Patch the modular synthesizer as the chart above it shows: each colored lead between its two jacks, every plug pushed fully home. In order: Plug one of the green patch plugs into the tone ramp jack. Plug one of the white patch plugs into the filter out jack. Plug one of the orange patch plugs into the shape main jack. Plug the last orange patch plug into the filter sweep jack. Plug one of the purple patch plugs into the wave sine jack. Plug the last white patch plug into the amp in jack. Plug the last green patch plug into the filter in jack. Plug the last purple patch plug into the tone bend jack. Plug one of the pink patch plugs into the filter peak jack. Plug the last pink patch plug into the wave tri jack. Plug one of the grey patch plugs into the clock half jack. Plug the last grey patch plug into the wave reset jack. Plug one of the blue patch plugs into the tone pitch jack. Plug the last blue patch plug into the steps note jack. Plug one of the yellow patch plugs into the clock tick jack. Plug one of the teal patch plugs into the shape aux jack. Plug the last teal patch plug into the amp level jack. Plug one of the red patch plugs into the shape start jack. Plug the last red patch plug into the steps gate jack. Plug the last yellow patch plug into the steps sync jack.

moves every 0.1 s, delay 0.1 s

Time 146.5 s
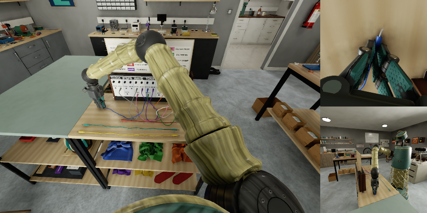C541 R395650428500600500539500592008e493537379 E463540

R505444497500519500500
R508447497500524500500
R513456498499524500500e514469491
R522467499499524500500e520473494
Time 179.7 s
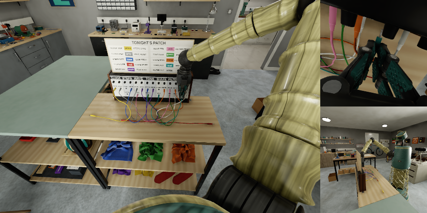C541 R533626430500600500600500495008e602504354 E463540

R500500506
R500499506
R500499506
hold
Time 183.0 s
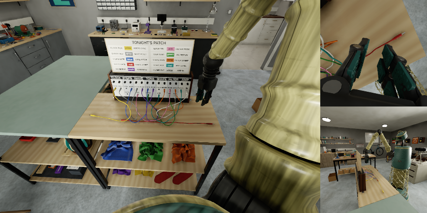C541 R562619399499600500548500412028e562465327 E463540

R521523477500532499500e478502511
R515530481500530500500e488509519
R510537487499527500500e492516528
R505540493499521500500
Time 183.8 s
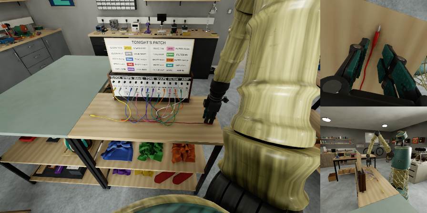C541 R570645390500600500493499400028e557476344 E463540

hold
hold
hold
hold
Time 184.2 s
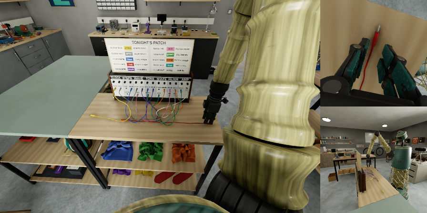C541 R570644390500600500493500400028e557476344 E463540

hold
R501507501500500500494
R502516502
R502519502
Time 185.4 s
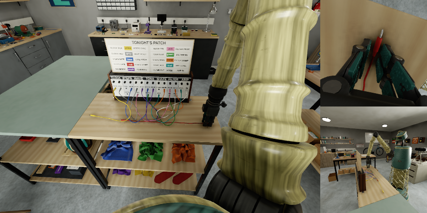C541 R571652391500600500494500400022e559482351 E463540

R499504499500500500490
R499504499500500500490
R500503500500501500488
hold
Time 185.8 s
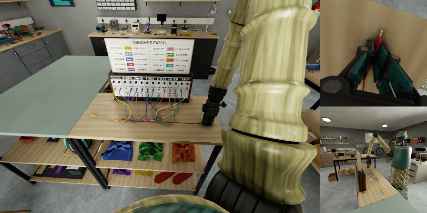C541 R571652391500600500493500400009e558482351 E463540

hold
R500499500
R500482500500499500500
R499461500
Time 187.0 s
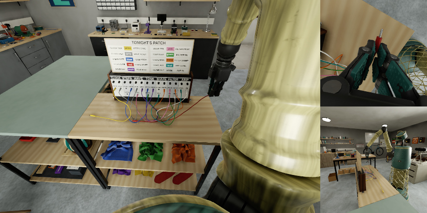C541 R569593397500600500518500402008e535457312 E463540

R495431514499484500500e442501485
R495432514499484501500e444507491
R494432514500484500500e445511497
R494431514500484500500e459509498
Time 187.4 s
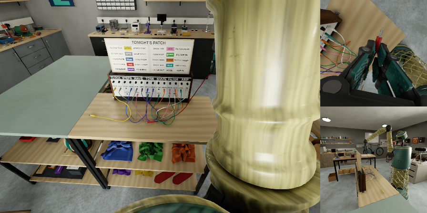C541 R566564403500600500540500408008e511459307 E463540

R494431514500484500500e478504496
R496432514500484500500e489502497
R495435513500485500500e500499496
R491442512499486500500e500500499
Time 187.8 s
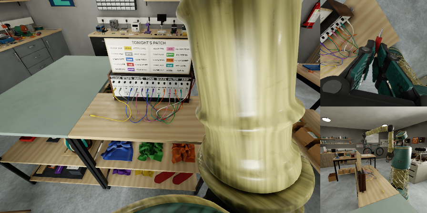C541 R564535408500600500560500420008e505460305 E463540

R483459509500488500500e489505503
R473480508500489500500e483505501
R462508504500488500500e482505495
R456531500500487500500e480504491
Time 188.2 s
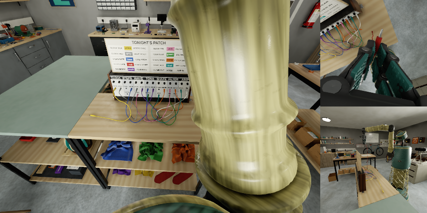C541 R553526411500600500573500432008e499462304 E463540

R453545497500486500500e478505490
R452549497500485500500e479505492
R453552498500484501500e482507495
R455553501500484501500e491504499
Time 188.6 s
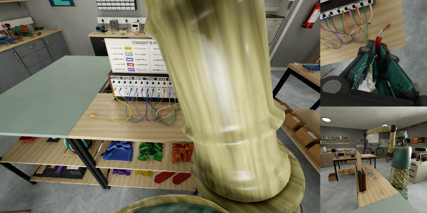C541 R533547410500600500586500449008e490464301 E463540

R459555505500484501500e498503506
R463556509500484501500
R466559514500485501500
R468560517501485500500
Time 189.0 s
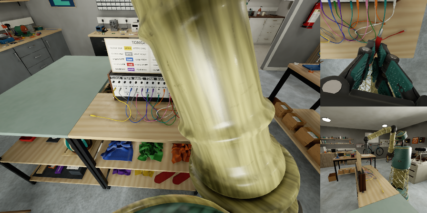C541 R516571414500600499596500471008e488467307 E463540

R470560518501486500500e493516532
R470559518501488501500e492519534
R470560518501490501500
R473560518501492500500
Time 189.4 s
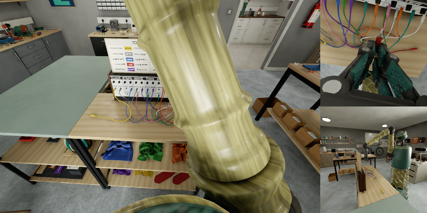C541 R503598421500600499599500489008e485475321 E463540

R478559519501494500500
R483555519501496501500e494528537
R491546517
R497534514
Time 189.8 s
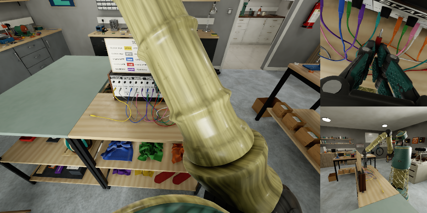C541 R496621428500600499600500496008e482487336 E463540

R500518508
R500506503
hold
hold
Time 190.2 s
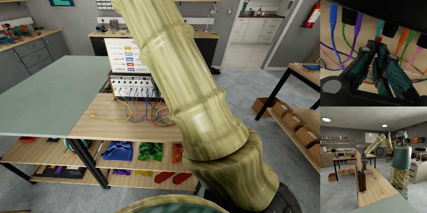C541 R495626430500600500600500495008e482490340 E463540

hold
hold
hold
R500500503
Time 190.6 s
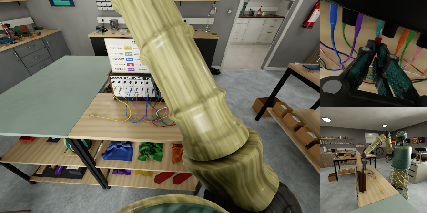C541 R496626430500600500600500495008e482490340 E463540

R501501507
R501501508
R500500506
R500500505
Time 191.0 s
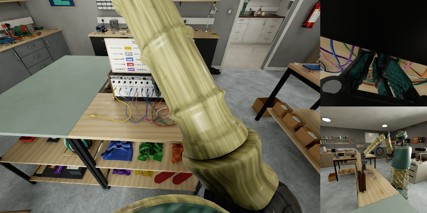C541 R496627433500600500600500495008e482491342 E463540

R500500506
hold
hold
hold
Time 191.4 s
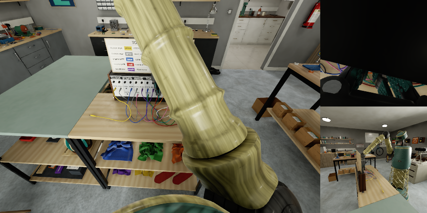C541 R496627435500600500600500495008e483492343 E463540

R500500501
R500500504
R500500507
R500500507
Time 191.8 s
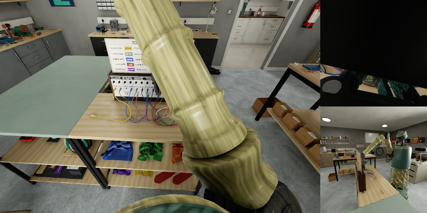C541 R496627436500600500600500495008e483493344 E463540

R500500507
R500500506
hold
hold
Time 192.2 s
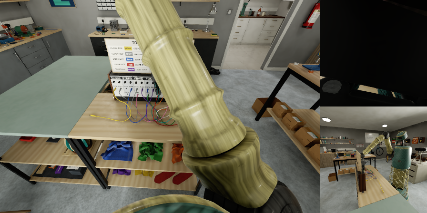C541 R496627437500600499600500495008e483493345 E463540

R500500505
R500500506
R500500507
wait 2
R500500503501500500520
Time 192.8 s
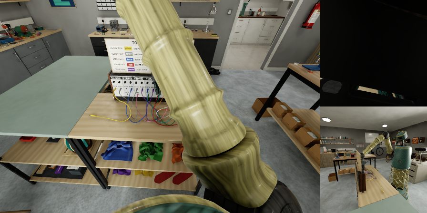C541 R496627437500600499600500495008e483494346 E463540

R500498500
R500488492
R499473486
R498463481e495480471
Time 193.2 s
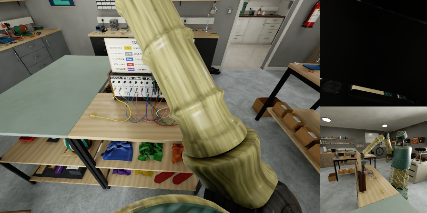C541 R496623435500600499600500495028e483489340 E463540

R498462479
R498466480
R499471483
R500482489
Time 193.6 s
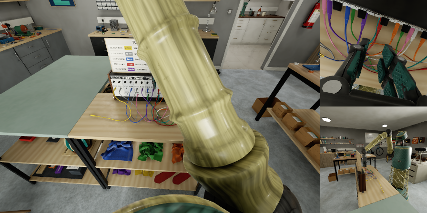C541 R495608427500600500600500495028e482481328 E463540

hold
R499501500
hold
hold
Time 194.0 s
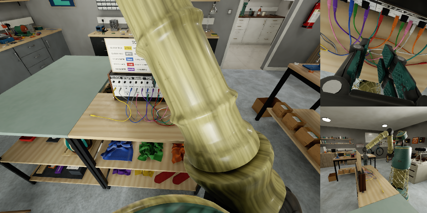C541 R495605425500600500600500495028e482480326 E463540

hold
R500500500
R503500500500501499500
R508500499500503499500e504497501
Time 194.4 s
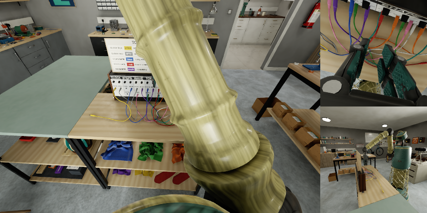C541 R495605426500600500600500495028e482480327 E463540

R514499497500506499500e511494502
R520499496500508498500e516493503
R526500495499510498500e520492503
R529501493499512497500e523491504
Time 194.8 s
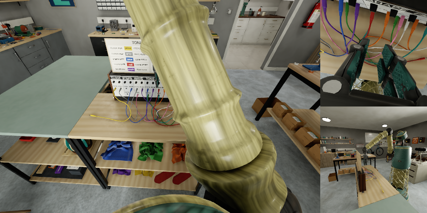C541 R502605424502600499599498485028e488477328 E463540

R533502492499514497500e527489504
R536501491500515497500e531488504
R538503489500516496500e535488504
R539505488500517496500e537489503
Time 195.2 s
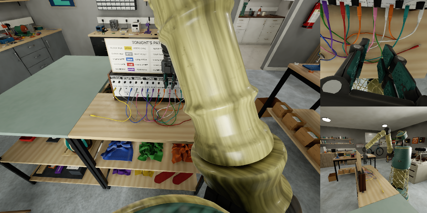C541 R517606421506600498593494465028e502472330 E463540

R539507486500518497500e540490504
R538507485500518497500e542490503
R536509484501518497500e544491502
R533511483501518497500e545494502
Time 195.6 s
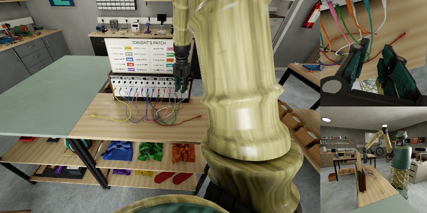C541 R534609415510599496580490441028e521468331 E463540

R530512483501517498500e546495501
R527513483502516498500e545497501
R523514484502516499500e545498501
R519514484502515500500e544500501
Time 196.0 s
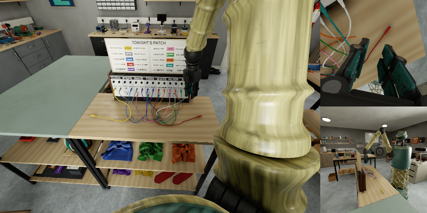C541 R546615408511599496563490423028e541466332 E463540

R515514485502514500500e542502500
R511514487503513501500e540504499
R508514487503511502500e537505499
R505513488503510502500e534505499
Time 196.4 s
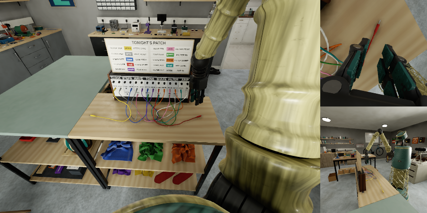C541 R553621402509600497546494411028e558468332 E463540

R503511489502509502500e531506500
R501510491502508502500e527506500
R499509493502507502500e523506500
R498507494501506502500e519505500
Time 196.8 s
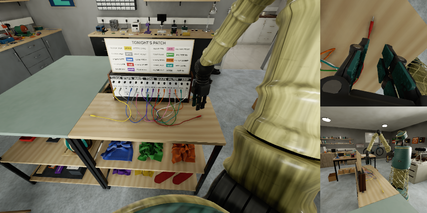C541 R554626398506600500534498406028e570470331 E463540

R498505495501504502500e515504500
R499503497501502501500e510502499
R499501498500501501500
hold
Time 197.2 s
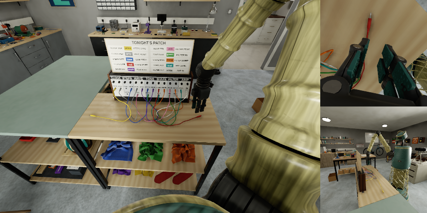C541 R554628396503600501529500404028e575471331 E463540

hold
R500503501
R502517506501496500500
R503532512501493500500
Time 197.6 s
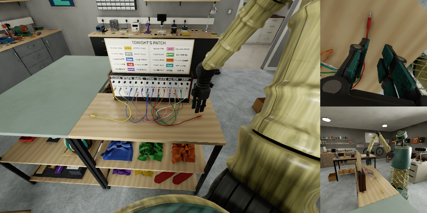C541 R554629397503600501530500404028e575473334 E463540

R504538514500493499500e499524534
R503533512500494499500e500522529
R502518507e499513517
R501505501e499504506
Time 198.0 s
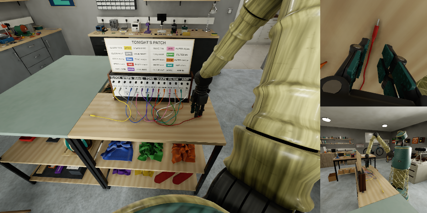C541 R555644402503600501539500408028e574482346 E463540

Re499500501
R499499499
hold
hold
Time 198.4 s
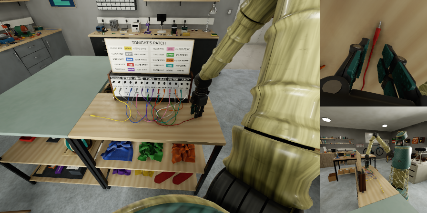C541 R555644402503600501539500408028e574482346 E463540

R500507501500499500494
R501515502
R501519502
R500516501
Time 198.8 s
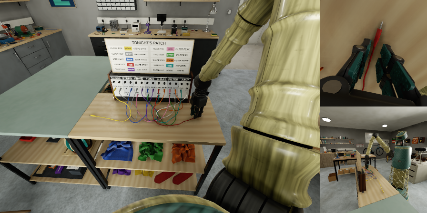C541 R556649403503600501540500408022e573485351 E463540

R499510500
R499504499
R500503499
hold
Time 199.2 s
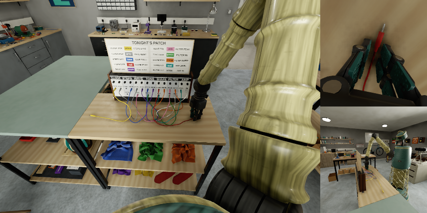C541 R556652404503600501540500408022e572487353 E463540

hold
R500503499500500500490
R499503499500500500490
R499503499500500500490
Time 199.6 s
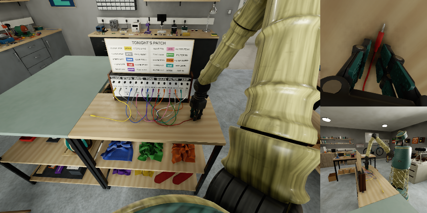C541 R556652403503600501540500408015e573487353 E463540

R499502500501500499488
hold
R500502500
R500492500500500500500
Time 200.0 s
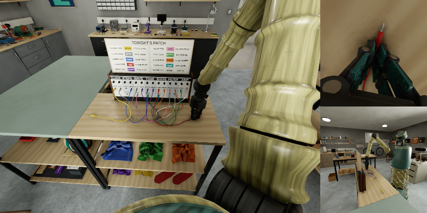C541 R556652403503600502540500408008e572487353 E463540

R499474499
R496454499500498500500e514476466
R494441498500495499500e517472457
R489442498500492499500e500471460
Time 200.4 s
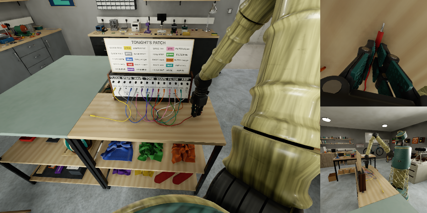C541 R554639403503600502542500409008e577478339 E463540

R481450501500490500500e479473469
R469464505499489500500
R456477509500487499500
R447488511500485499500
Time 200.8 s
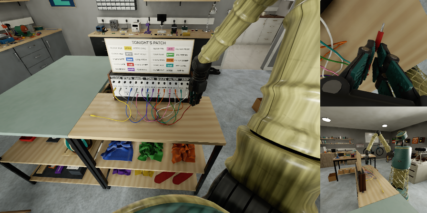C541 R545620404503600502555500416008e568469331 E463540

R440495512500484500500e478505516
R435499513501483501500e478508520
R435501514501482501500e475510521
R435501514501483500500e473511522
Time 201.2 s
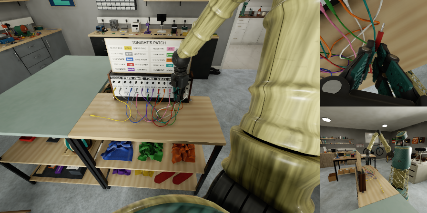C541 R519618409504600503574499432008e556472339 E463540

R434501514501483500500
R434500513501483501500
R434500513501482501500
R435500514501482501500e472517521
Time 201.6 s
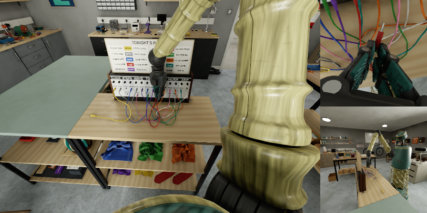C541 R491619415503600505588499453008e542477347 E463540

R435501514501483501500e472519521
R435501514501483501500e470520520
R435500514501483501500e468520519
R439504514501485500500e467522519
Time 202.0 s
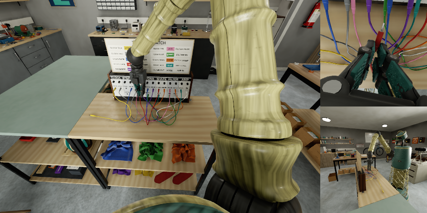C541 R462619420502600506597499478008e528485355 E463540

R447512515501488501500
R458523515501492501500
R471533516501495501500
R483538514501497501500
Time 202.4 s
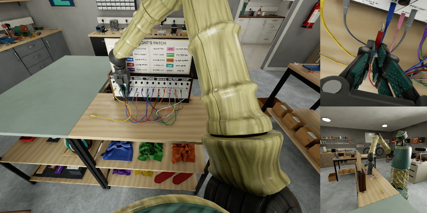C541 R441626426501600506600499493008e514497363 E463540

R493536511
R499525508e495517511
R501512504
R502504501500500500500
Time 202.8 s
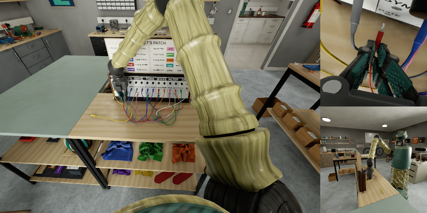C541 R438639430500600507600500495008e511504368 E463540

hold
hold
hold
hold
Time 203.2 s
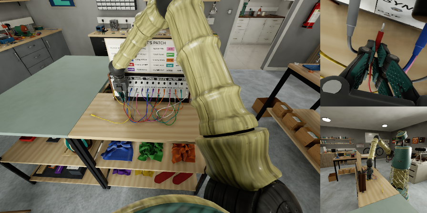C541 R439639430500600507600500495008e511504368 E463540

hold
hold
R500500500
hold
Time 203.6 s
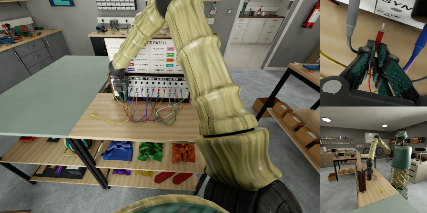C541 R439639430500600507600500495008e511504368 E463540

hold
hold
R500500503
R501500506
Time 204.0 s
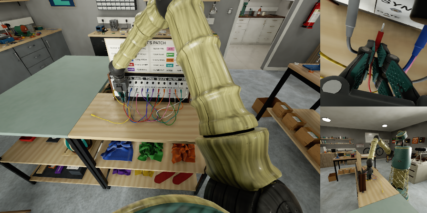C541 R439639431500600507600500495008e511505369 E463540

R501500507
R500500506
R500499506
R500499506
